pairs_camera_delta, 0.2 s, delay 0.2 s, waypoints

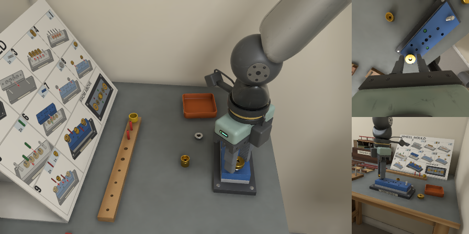R 121 85 625, 0 76 65, 74 -43 51, 34. Base. Camera 532, 0 -77 -64

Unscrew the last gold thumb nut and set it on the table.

position x=+0 y=+0 z=+0 rotation rx=-0.1 ry=+41.9 rz=+35.2 | base forward=+0 left=+0 turn_left=+0.0
